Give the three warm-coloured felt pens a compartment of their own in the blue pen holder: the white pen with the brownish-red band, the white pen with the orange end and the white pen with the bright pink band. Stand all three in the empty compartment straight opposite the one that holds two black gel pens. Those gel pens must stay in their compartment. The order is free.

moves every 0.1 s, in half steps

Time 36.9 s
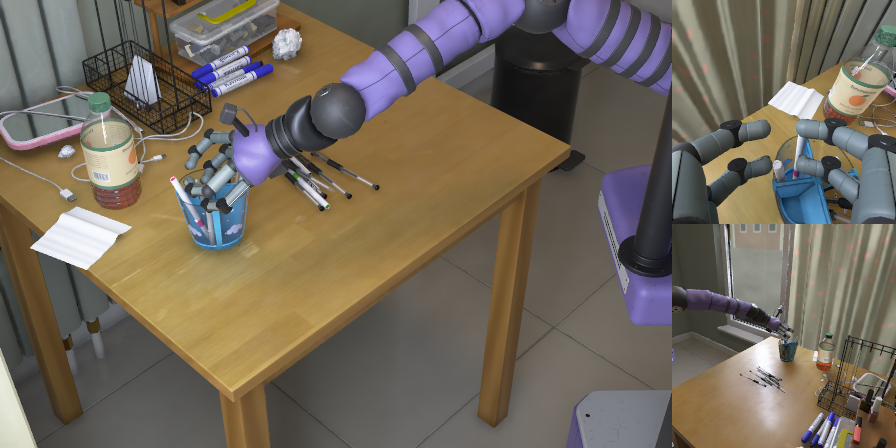C541 R443726539414551503496488599020t518482630i518518630m482518631r482481631e569672573

hold
hold
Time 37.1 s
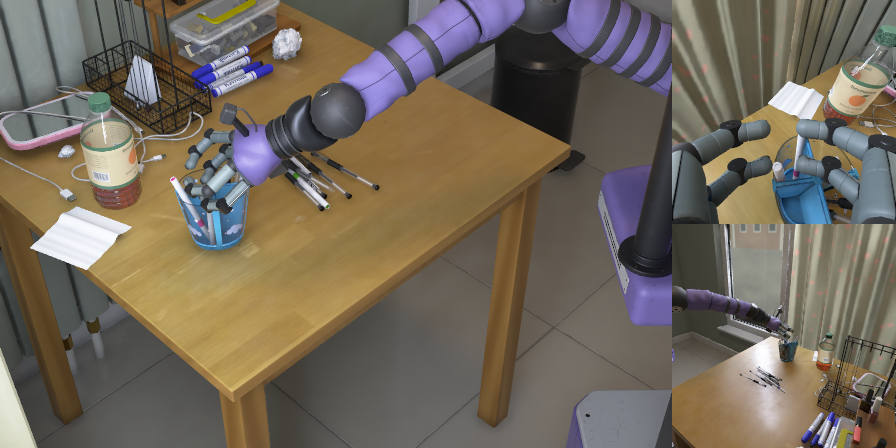C541 R443726539414551503496488599020t518482630i518518630m482518631r482481631e569672573

R500480498
R502462496500502502500
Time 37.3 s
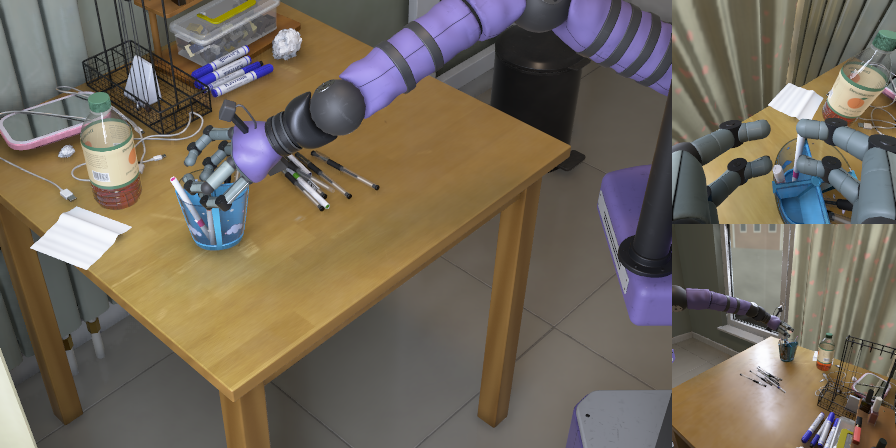C541 R443724539414551503496488599020t518482630i518518630m482518631r482481631e569671573

R510458501497512506500
R517470510497522508500
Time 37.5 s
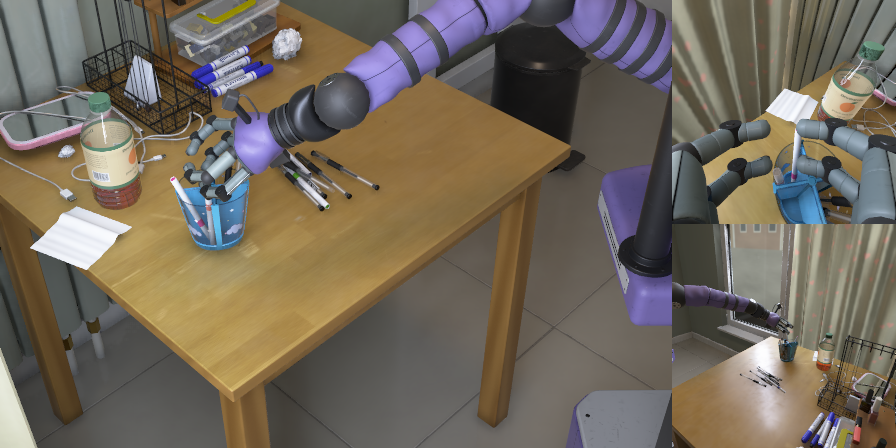C541 R445719540413549508503489599020t518482630i518518630m482518631r482481631e570669572

R521484516495528512500
R522494518493530513500
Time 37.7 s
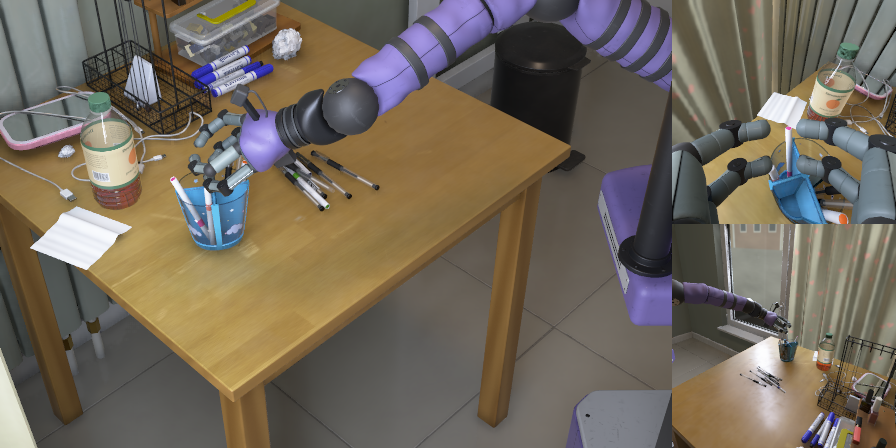C541 R446718541412546514511491599020t518482630i518518630m482518631r482481631e571666571

R520500520495530514500
R520500522495530514500
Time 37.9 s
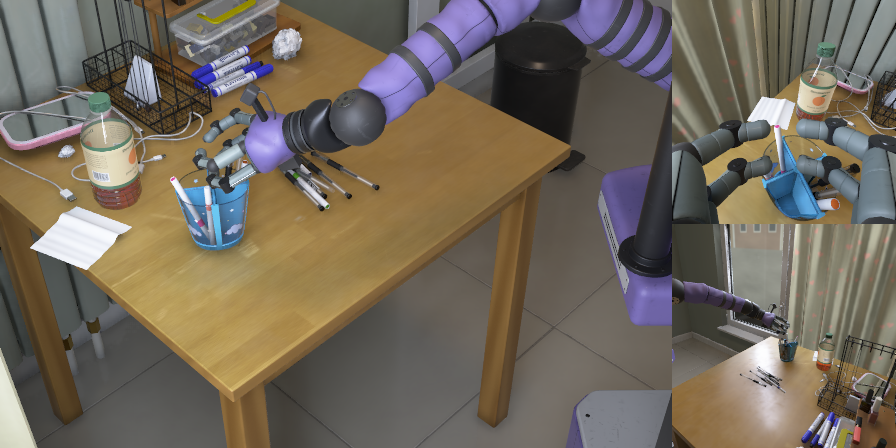C541 R449718544412541525525495597020t518482630i518518630m482519631r482481631e572665569

R520502520495532514500
R522502520495532514500
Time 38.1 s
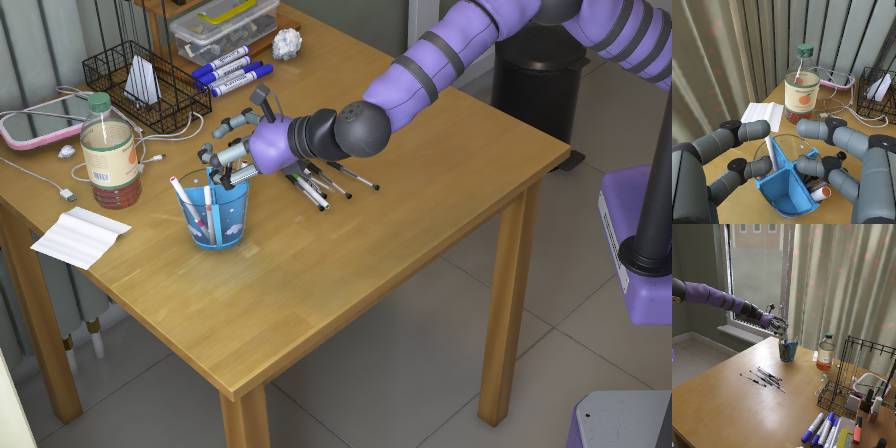C541 R452718547414537535537498593020t518482630i518518630m482519631r482481631e571666568

R522502520495530514500
R522502522493530513500
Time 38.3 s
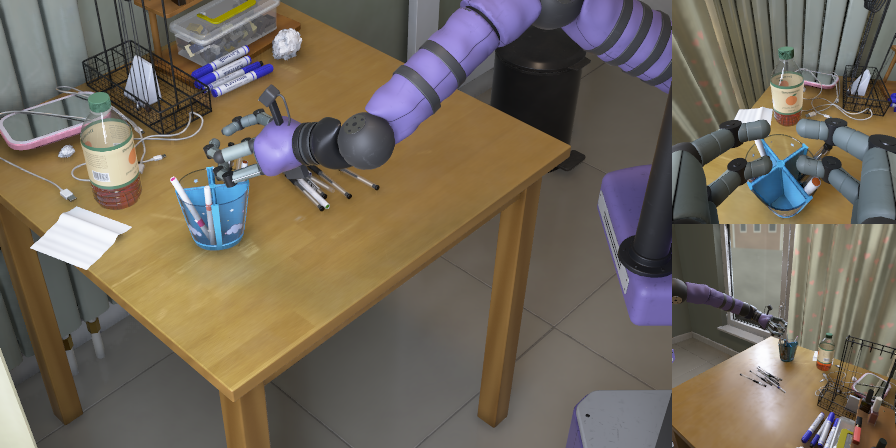C541 R454718549416533544547503588020t518482630i518518630m482519631r482481631e571666566

R520502522493532513500
R518502520495532514500
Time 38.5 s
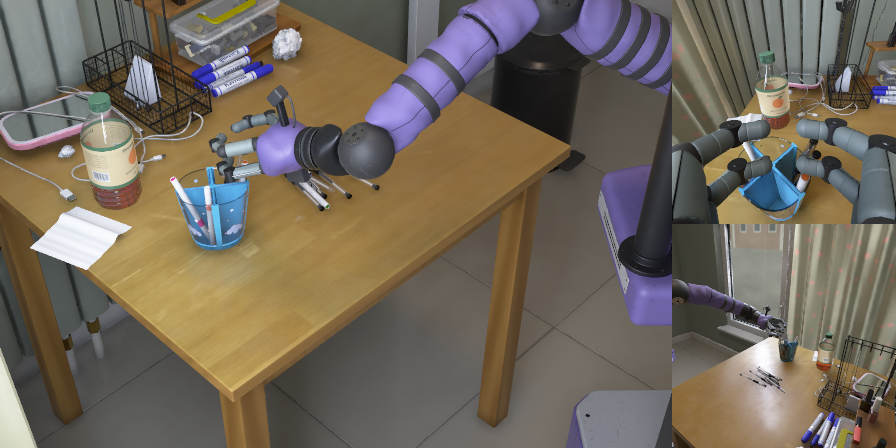C541 R456718552420530553557508582020t518482630i518518630m482519631r482481631e570667564

R518502518495530512500
R518502518495528512500
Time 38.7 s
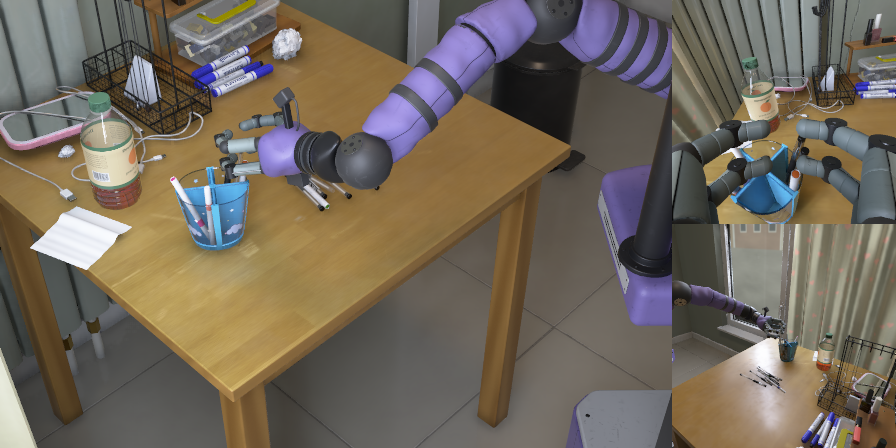C541 R459718554425528560565512575020t518482630i518518630m482519631r482481631e569669561

R513500515497520510500
R509500509497514506500
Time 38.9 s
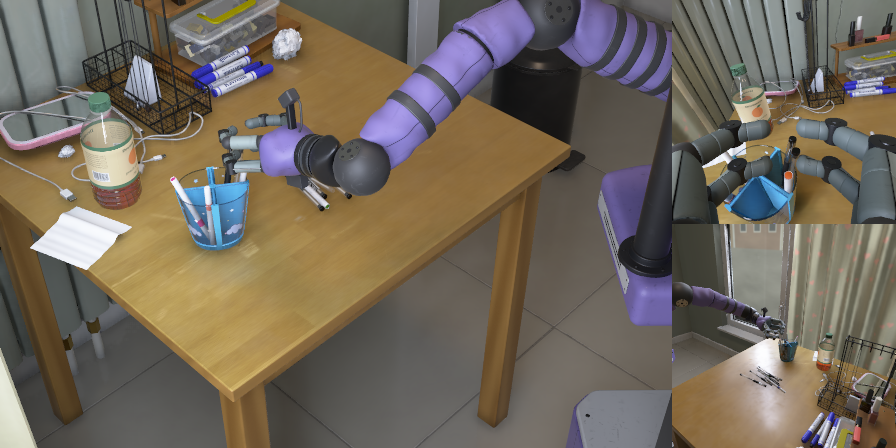C541 R460718556429526565570516570020t518482630i518518630m482519631r482481631e568671560

R506500505
hold
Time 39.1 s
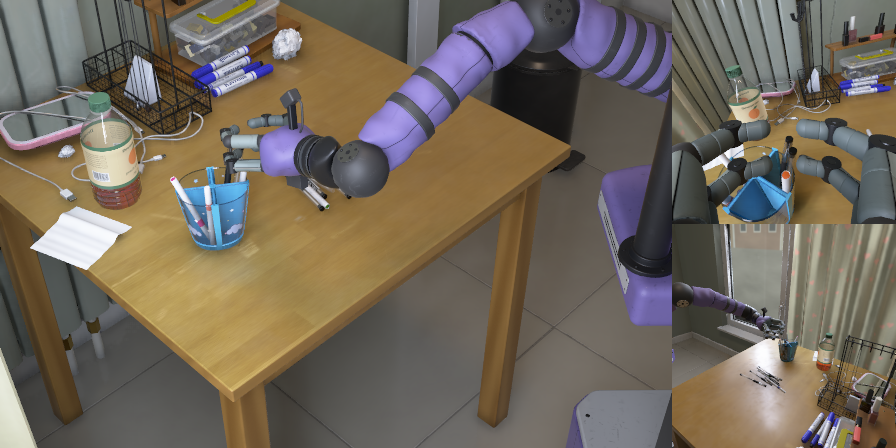C541 R460719556430526566571516569020t518482630i518518630m482519631r482481631e568671559

hold
R496512502
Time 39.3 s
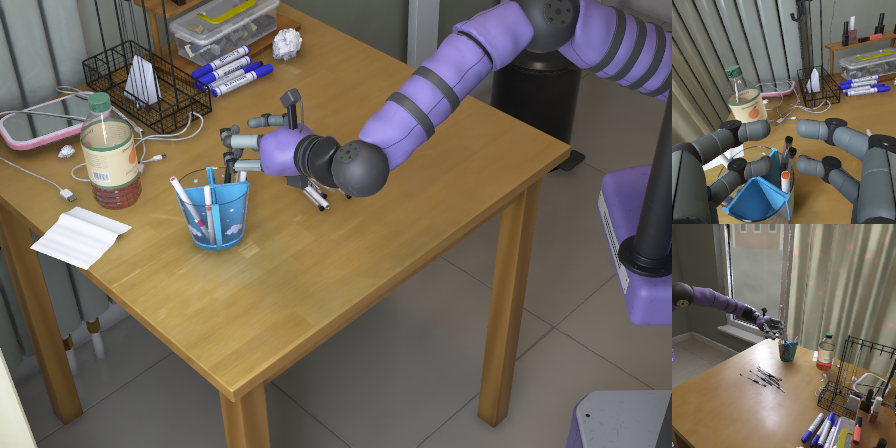C541 R460719556430526566571516569020t518482630i518518630m482519631r482481631e568671559

R494524501
R494526501
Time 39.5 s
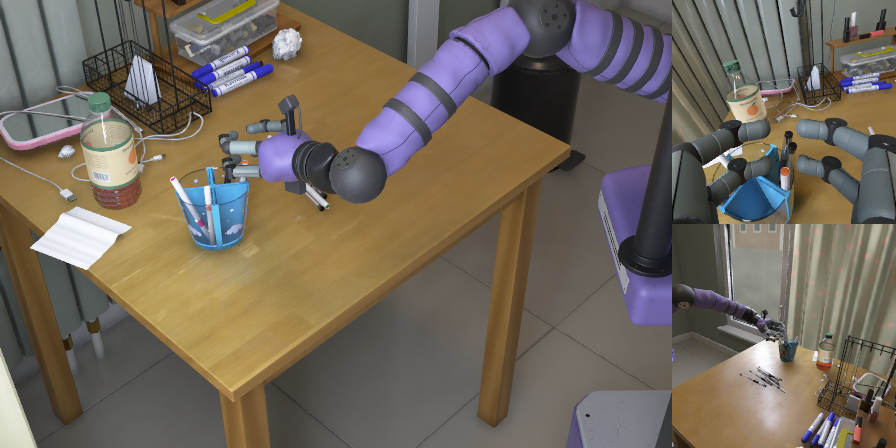C541 R460722557430526566571516569020t518482630i518518630m482519631r482481631e567673559

R494522499
R496522500
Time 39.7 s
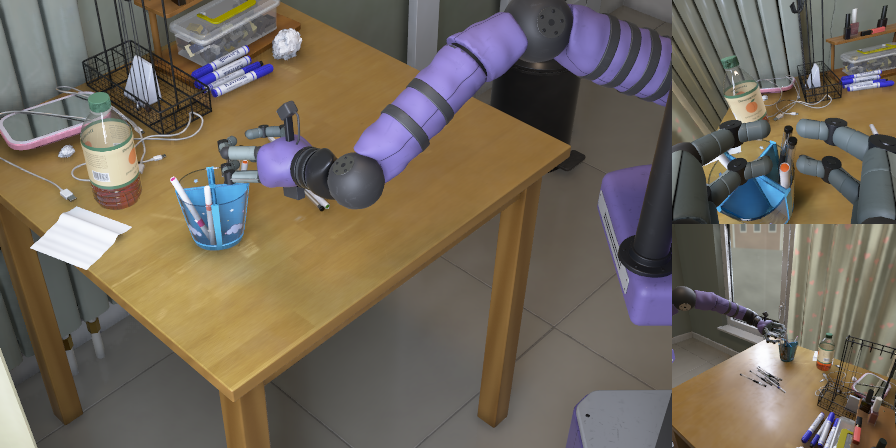C541 R459725557430526566571516568020t518482630i518518630m482519631r482481631e566675558

R496518500
hold
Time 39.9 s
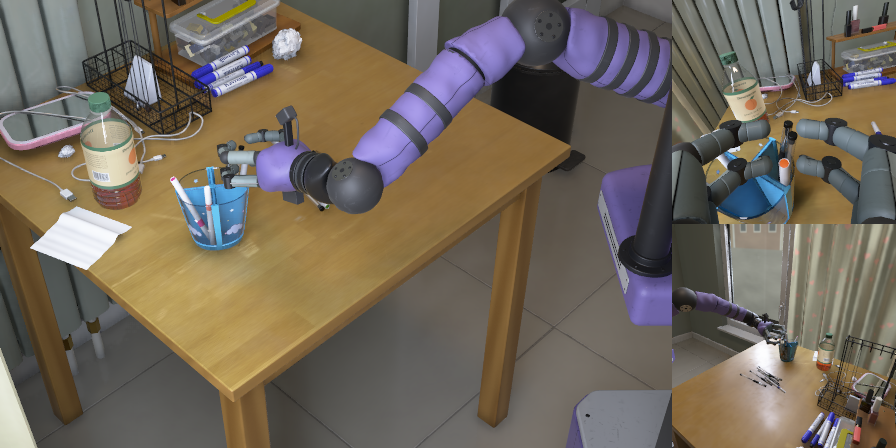C541 R459726557430526566571516569020t518482630i518518630m482519631r482481631e565676558

R500502498
hold
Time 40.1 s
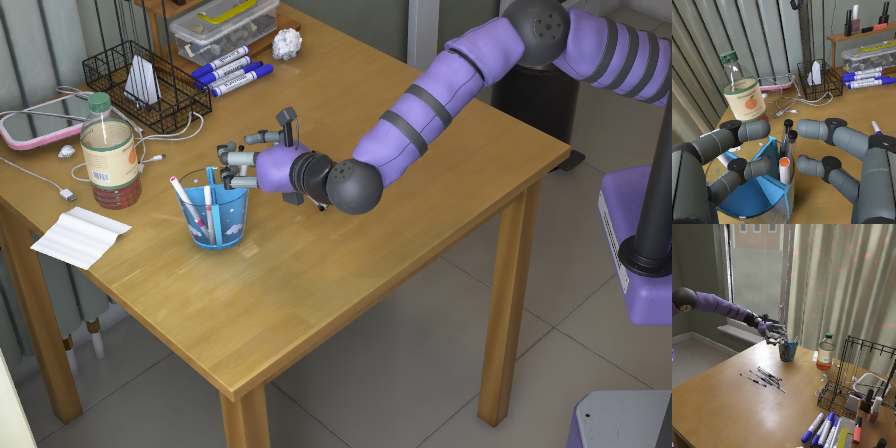C541 R459726556430526566571516569020t518482630i518518630m482519631r482481631e565676558

hold
R500500500t500504500i500497500m500497500r500503500
Rt500506500i500495500m500495500r500505500
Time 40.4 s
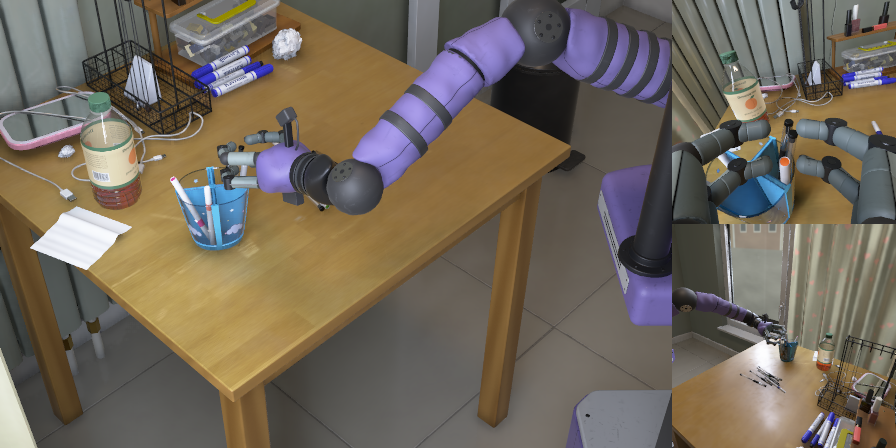C541 R459726556430526566571516569019t518483631i518518630m482518631r482482631e565676558

Rm500495500r500505500
Rt500503500i500495500m500495500r500505500
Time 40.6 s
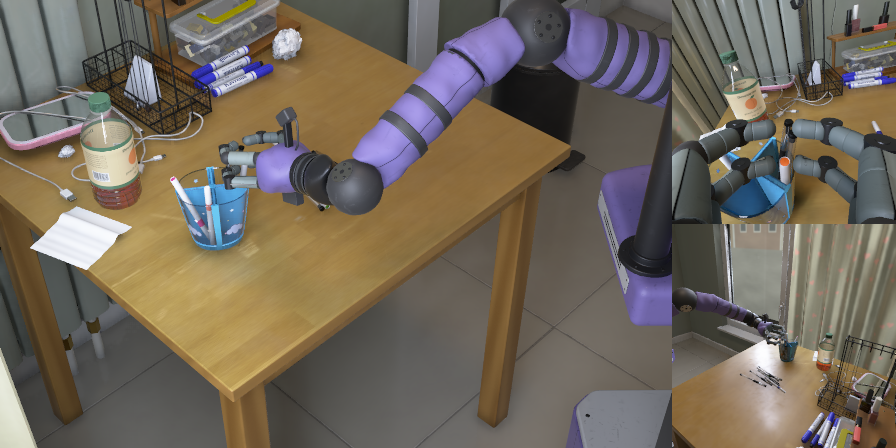C541 R459726556430526566571516569011t518487630i518514630m482515631r482485631e565676558

Rt500503500i500495500m500495500r500505500
Ri500495500m500495500r500505500
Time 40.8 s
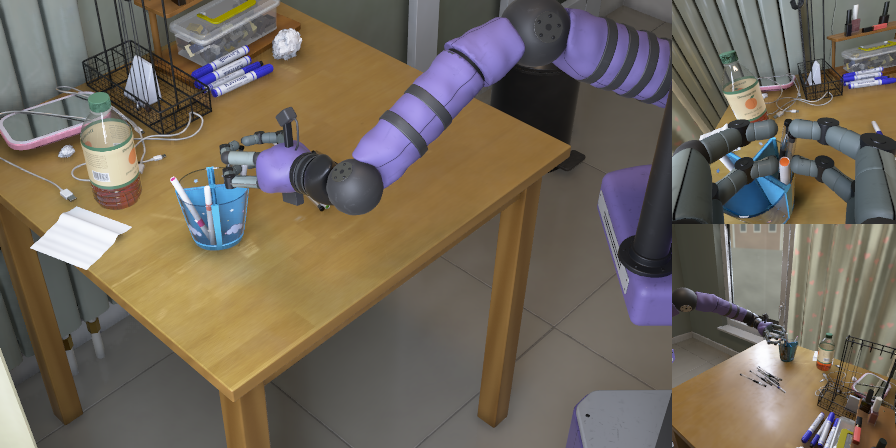C541 R459726556430526566571516569007t518488631i518512631m482512631r482488631e565676558

Rt500503500i500495500m500495500r500505500
Rt500503500i500495500m500500499r500500499
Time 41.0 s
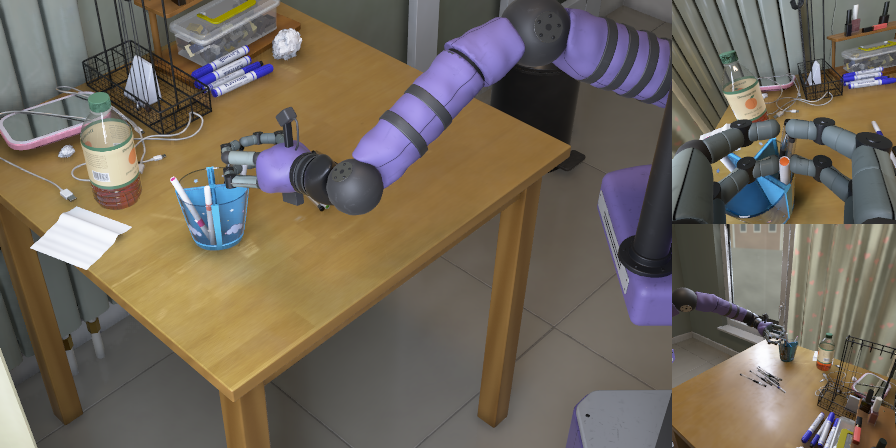C541 R459726556430526566571516569003t518490631i518509631m482511632r482489632e565676558

Rt500504500i500495500
Rt500504500r500500499
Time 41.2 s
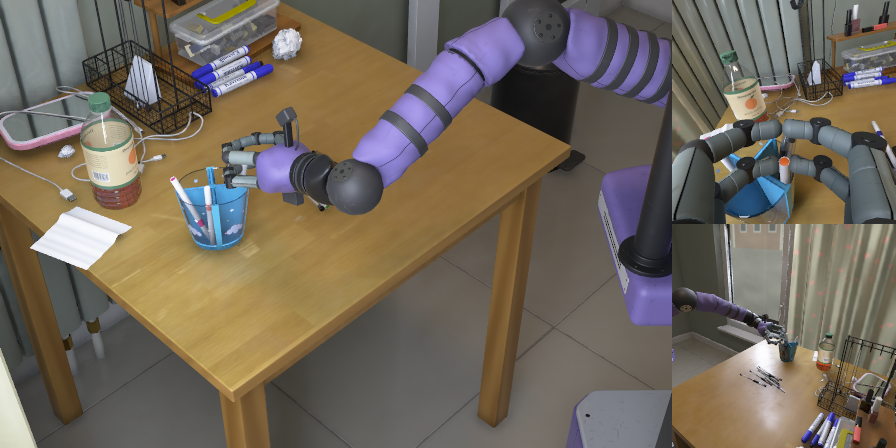C541 R459726556430526566571516569000t518492631i518506631m482512631r482488631e565676558

R500498500t500500499i500499499m500498499r500502499
R502488500t500500498i500497497m500495498r500504498
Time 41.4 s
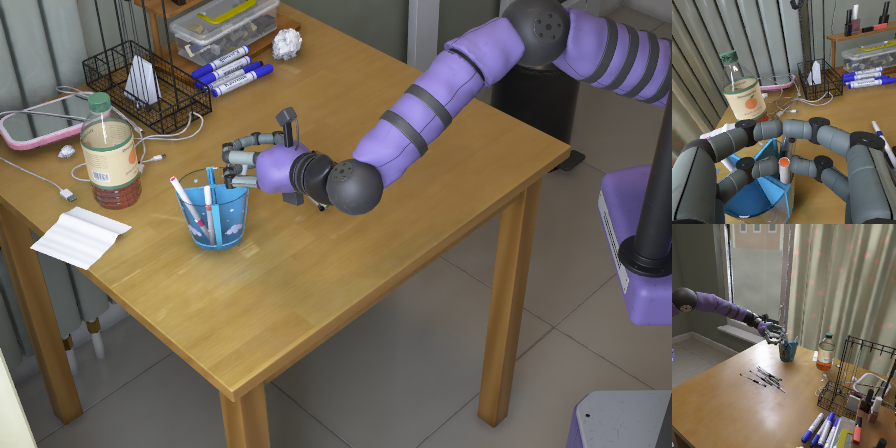C541 R459726556430526566571516569000t518493631i518506631m482512631r482488631e565676558

R506476501
R508462501t500502499r500504498
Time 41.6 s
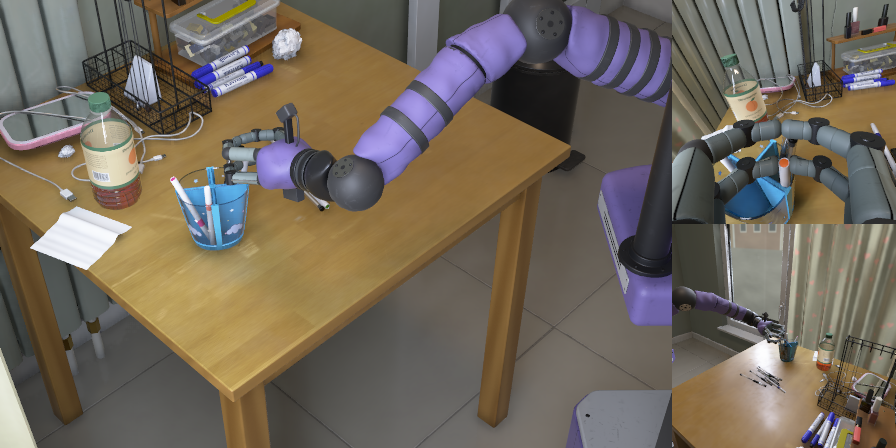C541 R459724556430526566571516569000t518492630i518505630m482510630r482489630e566675558

R510448501i500497499
R514436503
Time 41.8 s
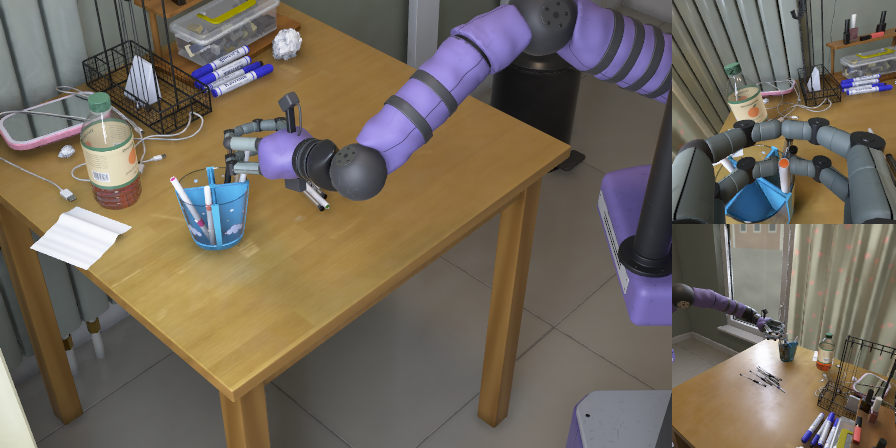C541 R460718556430526566571516569000t518492630i518505630m482510630r482489630e568671559

R516428504
R514428503
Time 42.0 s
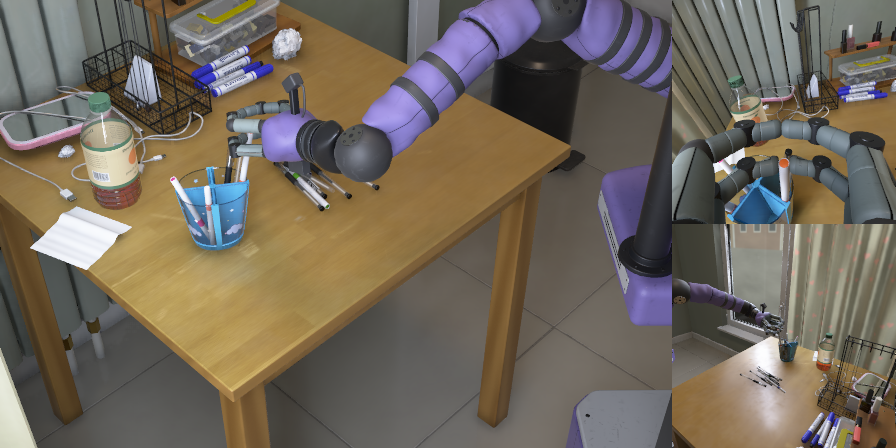C541 R462711557430526566571516569000t518492630i518505630m482510630r482489630e570666560

R512432501
R510446503
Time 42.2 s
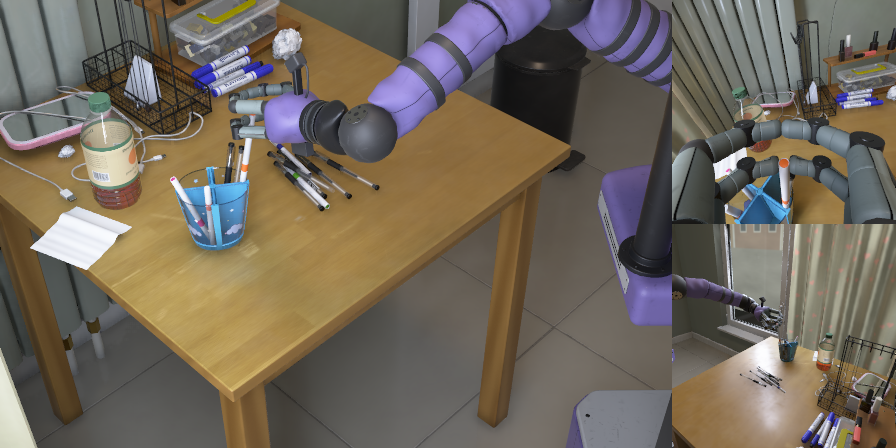C541 R463703557430526566571516569000t518492630i518505630m482510630r482489630e573662560

R508462503
R504480500
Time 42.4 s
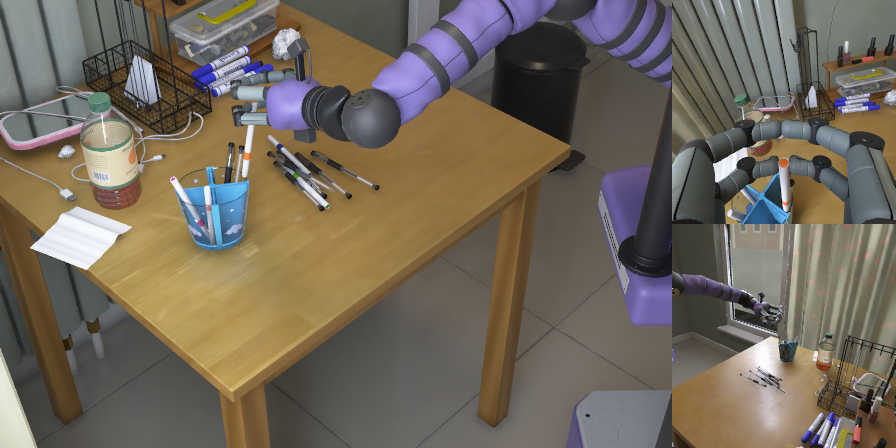C541 R464699557430526566571516569000t518492630i518505630m482510630r482489630e574660561

hold
hold
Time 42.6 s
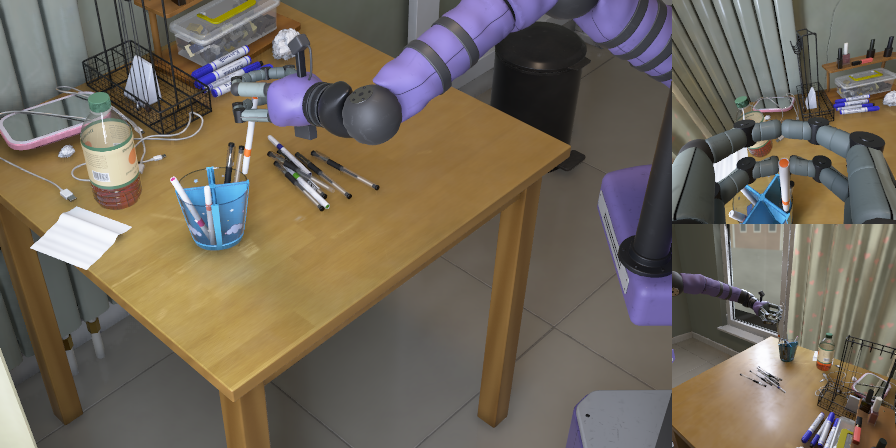C541 R464698557430526566571516569000t518492630i518505630m482510630r482489630e575660561

R487500493502494498500
R469498487503486494500
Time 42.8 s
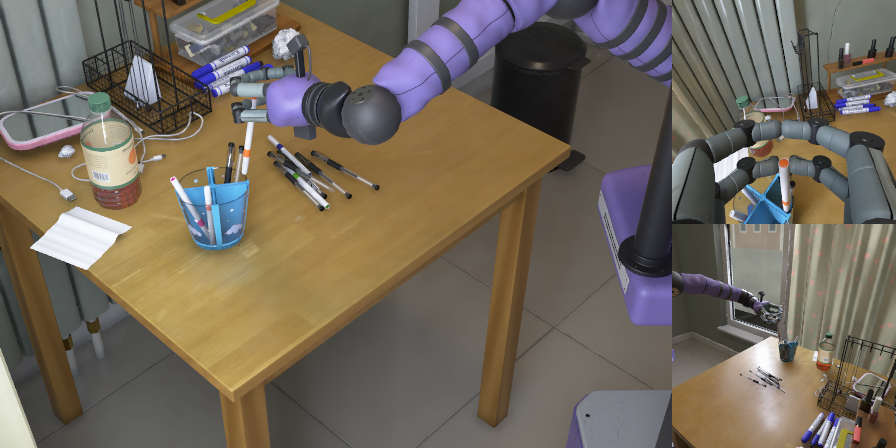C541 R463698557429526565570515570000t518492630i518505630m482510630r482489630e574660561

R452498479505478490500
R440498474505472488500
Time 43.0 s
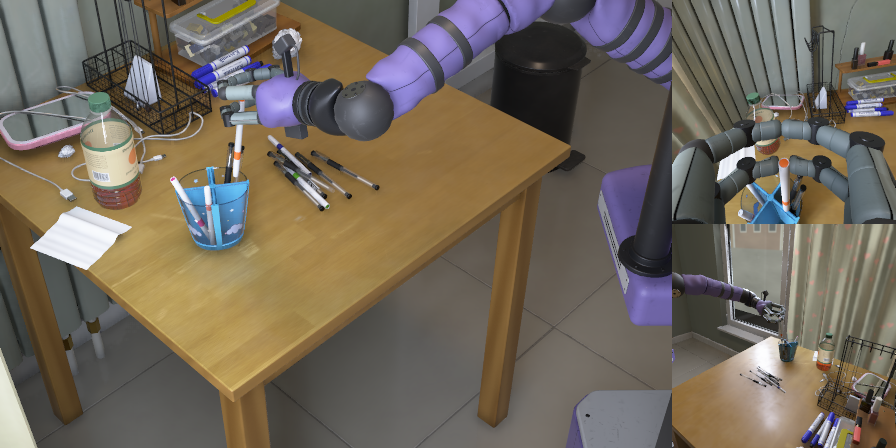C541 R458698555425528560565512575000t518492630i518505630m482510630r482489630e573662560

R435498470505468486500
R433496469505466484500
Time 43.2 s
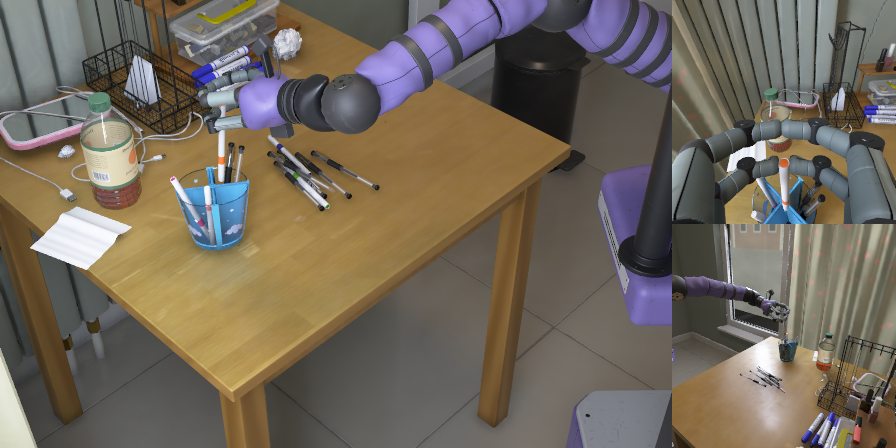C541 R450698551420531552556507583000t518492630i518505630m482510630r482489630e571665560

R435498470507466487500
R442504474505470488500
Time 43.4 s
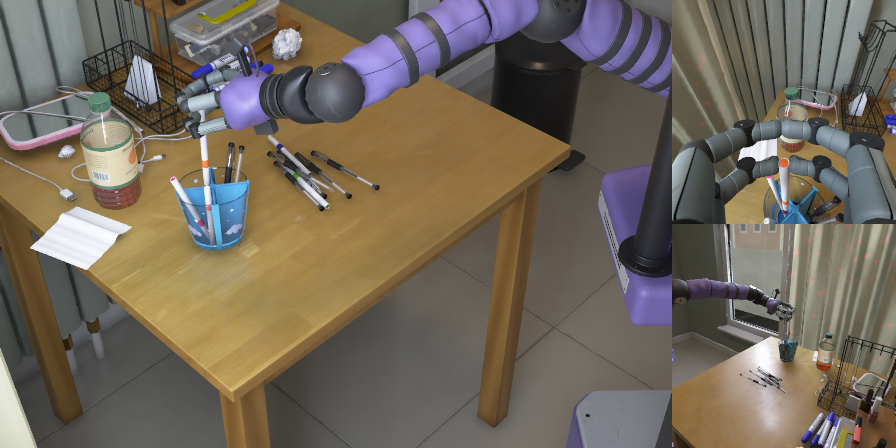C541 R445697548417534545548503588000t518492630i518505630m482510630r482489630e569669559

R463520482503480492500
R485536491502490496500
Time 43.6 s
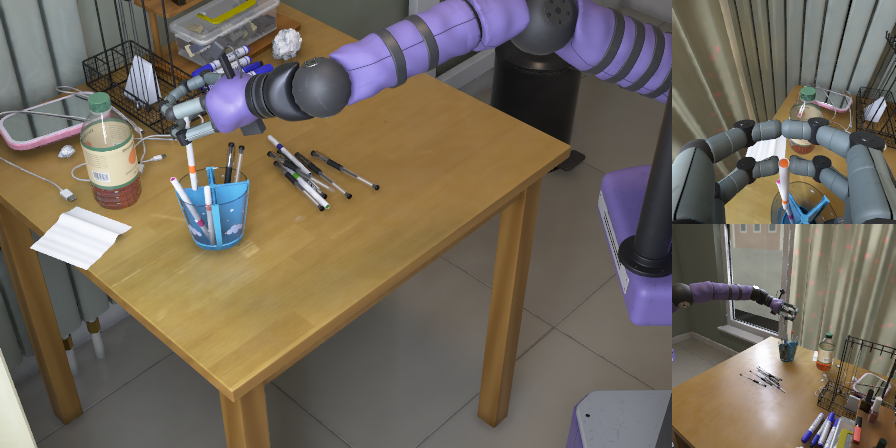C541 R438700545414537536538499592000t518492630i518505630m482510630r482489630e567673559

R496548496500496496500t500501500i500498499
R498556500501498494500t500501500
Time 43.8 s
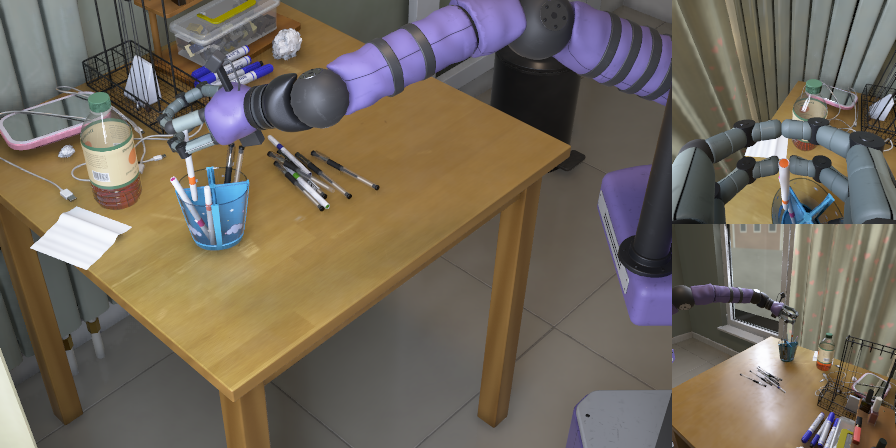C541 R438703545414538535537498593000t518492630i518505630m482510630r482489630e566674559

R496560500501500492500t500501499
R496564500501500490500
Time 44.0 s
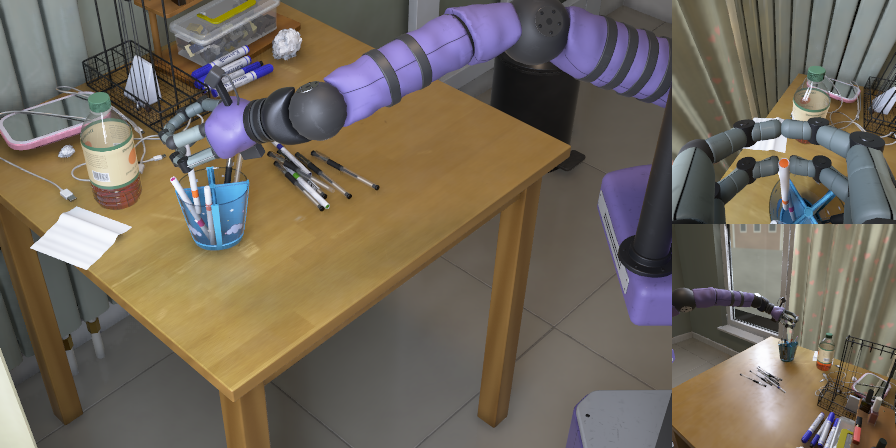C541 R437712545416541535537497593000t518492631i518505630m482510630r482489630e565677559

R496562500501500492500
R498556500501500494500
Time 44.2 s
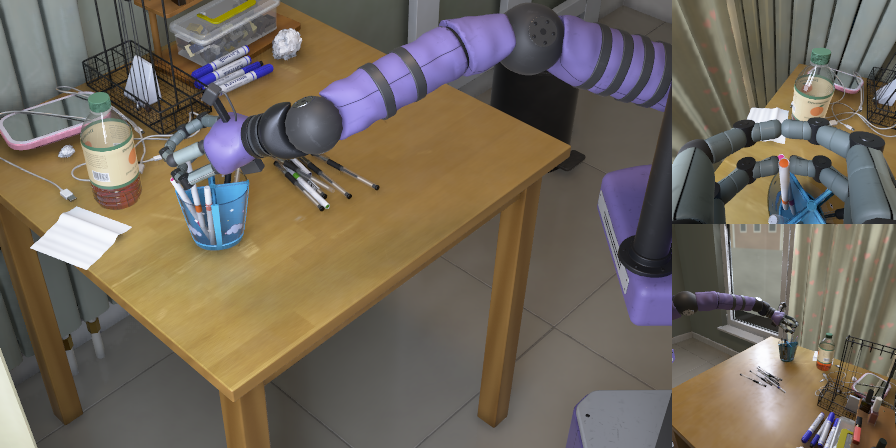C541 R437719545417544535536495593000t518492630i518505630m482510630r482489630e564681558

R500542498500500496500t500502499
R502530500
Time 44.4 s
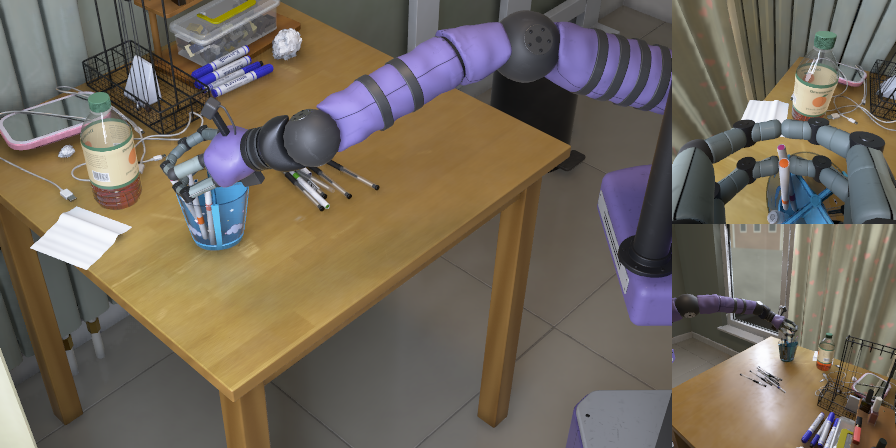C541 R437724545418545535536494593000t518492630i518505630m482510630r482489630e563683558

R502514500
Ri500497499
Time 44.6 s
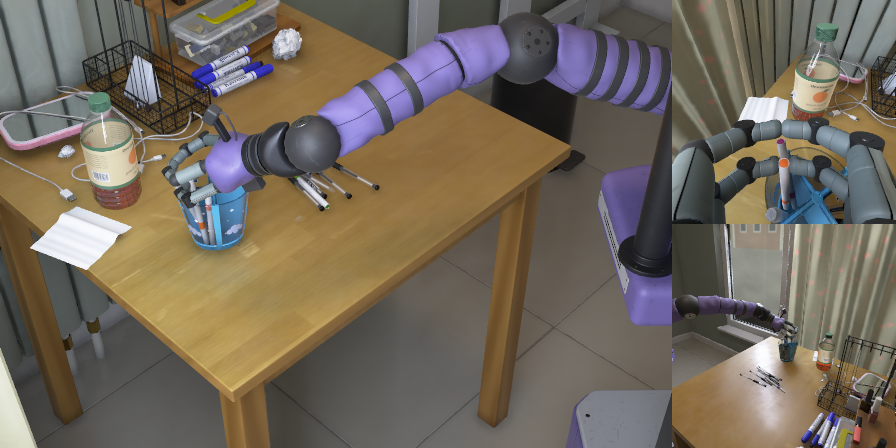C541 R437726545418545535536494593000t518492630i518505630m482510630r482489630e563683558

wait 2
R500500500t500501499i500498498
Rt500498500i500502499m500499499r500501499
Rt500493501i500509500m500504500r500496500
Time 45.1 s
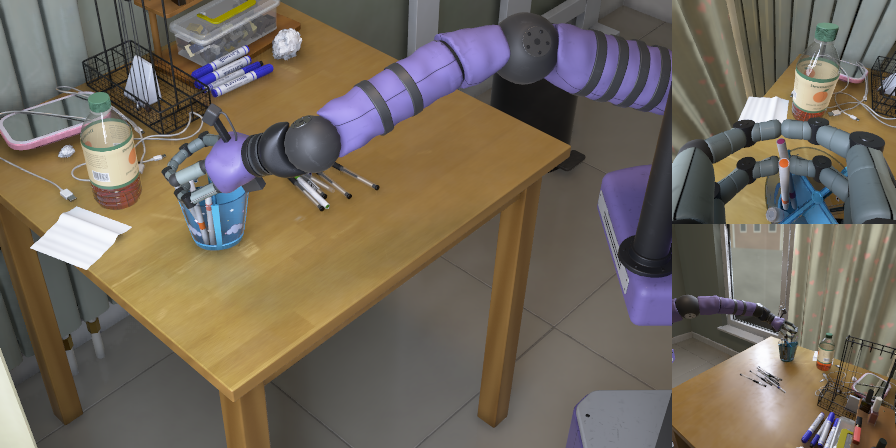C541 R437726545418545535536494593000t518492630i518505630m482510630r482489630e563683558

Rt500490502i500512501m500508500r500493500
Rt500492500i500511501m500508500r500493500
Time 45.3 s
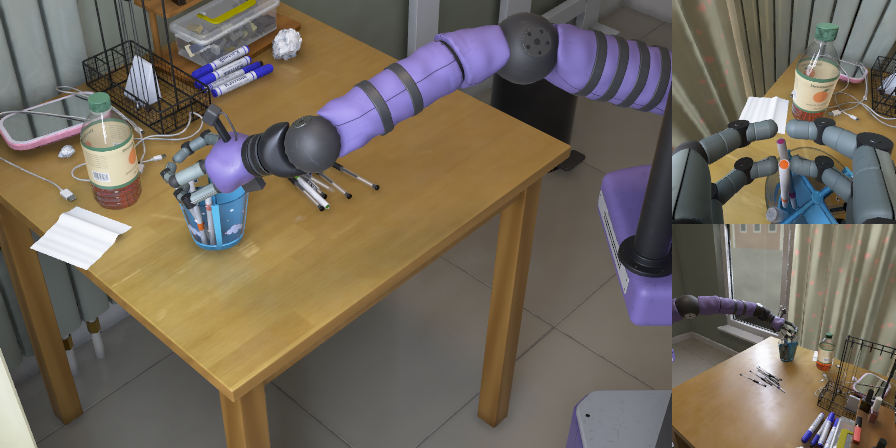C541 R437726545418545535536494593010t518486631i518512630m482514630r482486630e563683558

Rm500505500
hold
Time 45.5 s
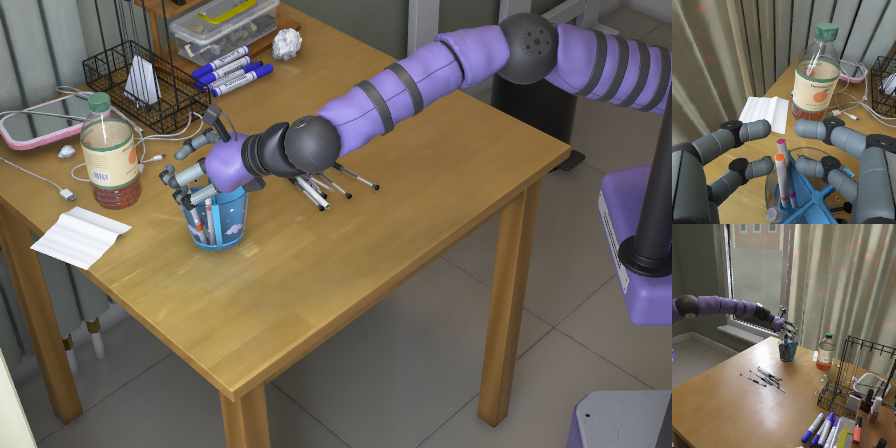C541 R437726545418545535536494593020t518482631i518517631m482518630r482482630e563683558

hold
hold
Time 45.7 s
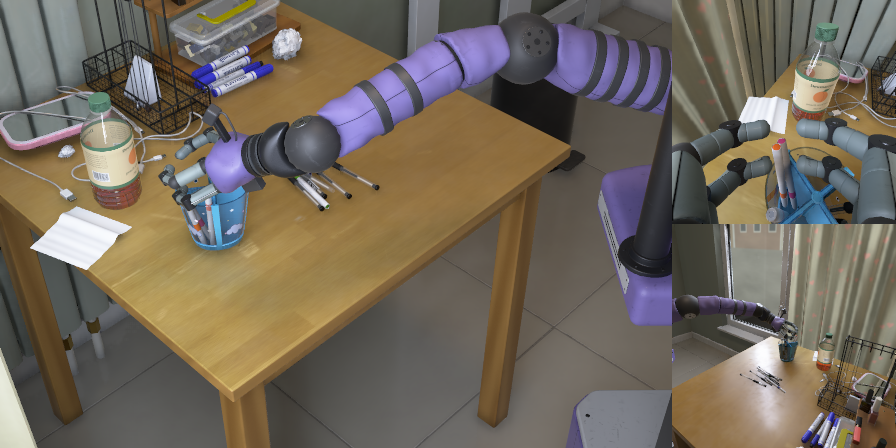C541 R437726545418545535536494593021t518482630i518518631m482519630r482481630e563683558

hold
R498480500t500498500i500502500m500502500r500498500
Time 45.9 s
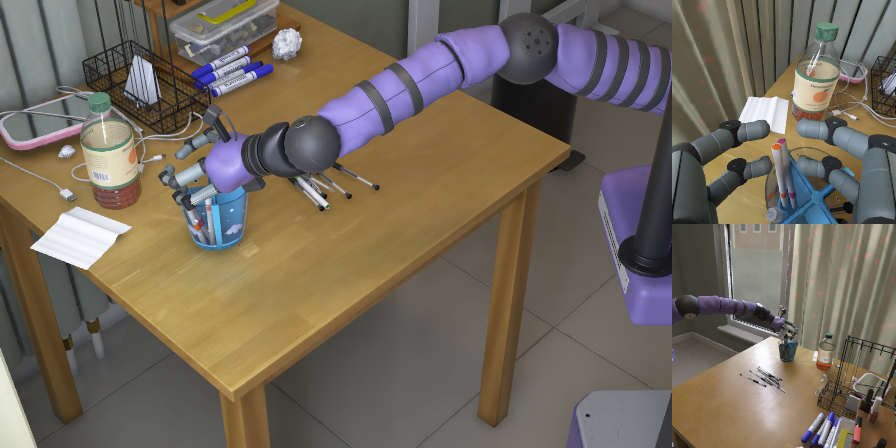C541 R437726545418545535536494593021t518481630i518518631m482519630r482481630e563683558

R496456500t500492501i500508500m500508500r500492500
R500436500498500498500t500487501i500513500m500513500r500487500
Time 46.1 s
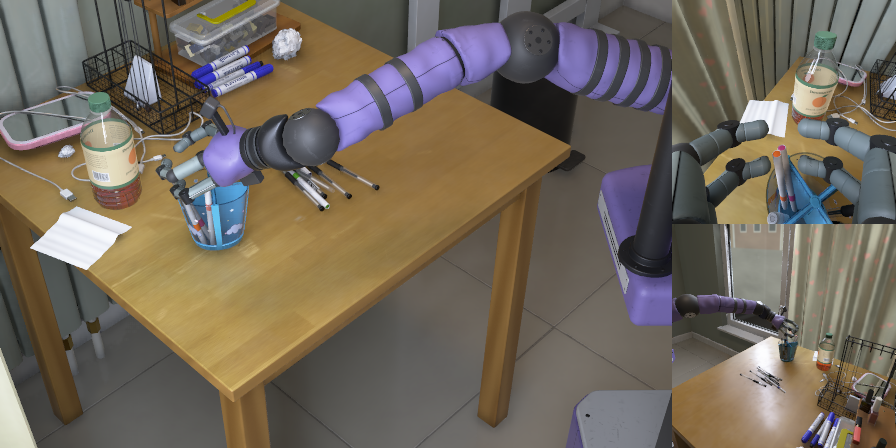C541 R437722545418545535536495593026t518479631i518521631m482521630r482479630e563682558

R510430501t500488501i500512501m500512501r500488501
R540438504496502496500t500493501r500493502
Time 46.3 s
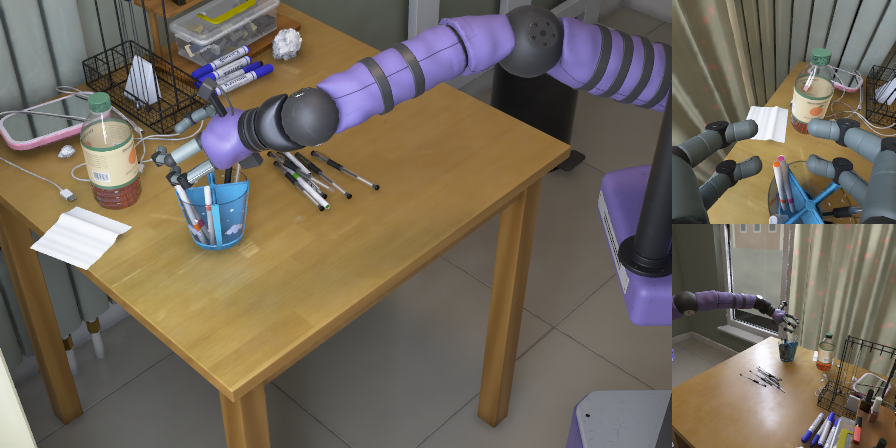C541 R437714545418546534536495593044t518470631i518529631m482529631r482470631e564679558

R572456505495502493500
R588468508493502493500e547416559
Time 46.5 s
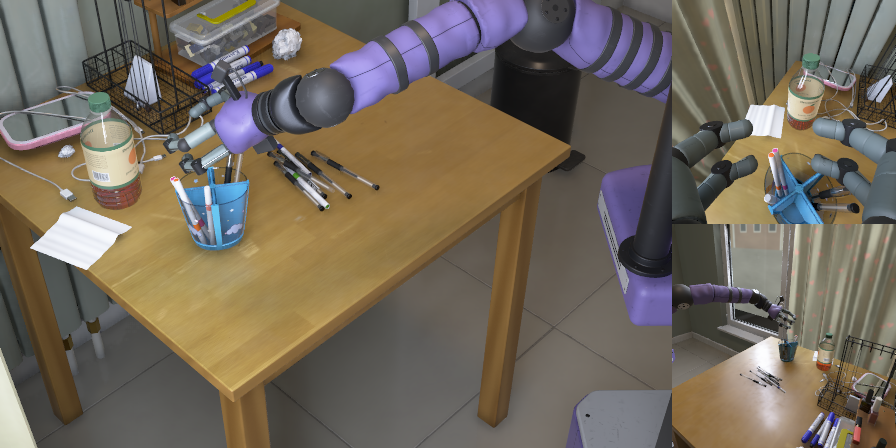C541 R445709545420549534537496593049t518467632i518532632m482532631r482467632e569670563

R584476506493502493500
R566484504495502493500
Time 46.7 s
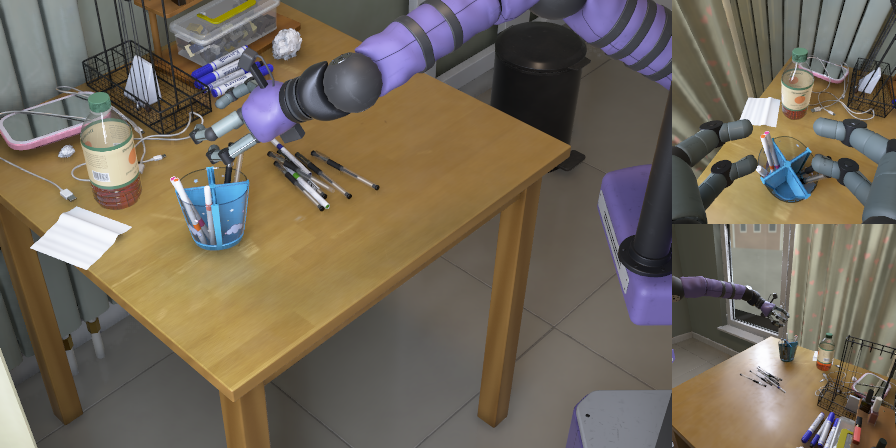C541 R454706546421551533537498593050t518467632i518532632m482533631r482467632e574662569

R546490502497502494500
R522496502
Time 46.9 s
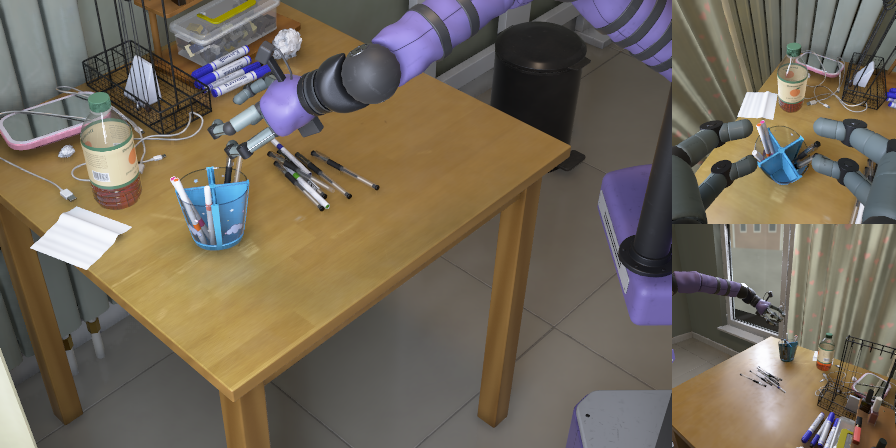C541 R460705546422553533538498593050t518467632i518532632m482533631r482467632e577658571

hold
R500500500
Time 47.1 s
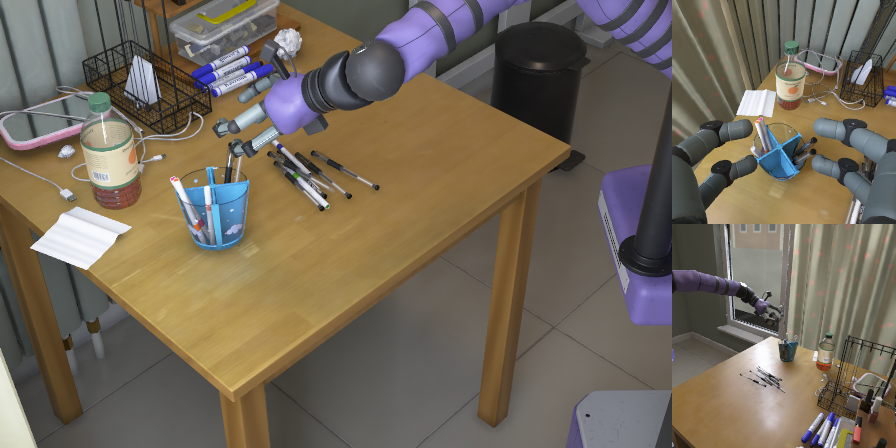C541 R461705546422554533538498592050t518467632i518532632m482533631r482467632e578657571

hold
hold
